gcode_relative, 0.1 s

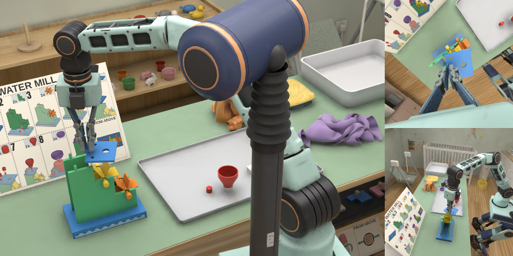R 444 387 243, 1 1 -100, -27 -96 -2, 5. Base. Camera -823 464 1070, 81 -22 -54, -29 -96 -3

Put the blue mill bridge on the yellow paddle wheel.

G91 G1 X-0.5 Y9.7 Z2.3 A-0.3 B-0.2 C3.9 S0.2
